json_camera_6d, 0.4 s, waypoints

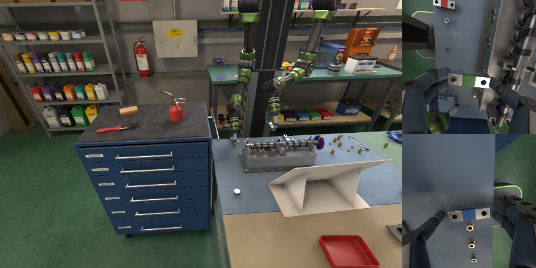R 225 46 1338, 3 81 58, -5 -58 81, 86, tips 0 -52 145, 12 51 147, -12 50 147. L 430 -51 1172, 6 83 56, 7 56 -83, 65, tips 0 41 140, 12 -41 144, -12 -41 142. Base. Camera 802, -2 -83 -56
{"right": {"position": [0.225, 0.046, 1.338], "rotation": [-0.999, 0.048, -0.023, -0.046, -0.578, 0.815], "gripper": 0.086, "thumb": [0.000, -0.052, 0.145], "index": [0.012, 0.051, 0.147], "middle": [-0.012, 0.050, 0.147]}, "left": {"position": [0.430, -0.051, 1.172], "rotation": [0.996, -0.089, 0.018, 0.065, 0.557, -0.828], "gripper": 0.065, "thumb": [0.000, 0.041, 0.140], "index": [0.012, -0.041, 0.144], "middle": [-0.012, -0.041, 0.142]}, "base": [0.000, 0.000, 0.000]}

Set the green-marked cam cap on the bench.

{"right": {"position": [0.225, 0.046, 1.337], "rotation": [-0.999, 0.047, -0.023, -0.046, -0.578, 0.815], "gripper": 0.086, "thumb": [0.000, -0.052, 0.145], "index": [0.012, 0.051, 0.147], "middle": [-0.012, 0.050, 0.147]}, "left": {"position": [0.417, 0.007, 1.300], "rotation": [0.995, -0.101, 0.011, 0.067, 0.563, -0.824], "gripper": 0.050, "thumb": [0.000, 0.033, 0.139], "index": [0.012, -0.035, 0.144], "middle": [-0.012, -0.033, 0.141]}, "base": [0.000, 0.000, 0.000]}
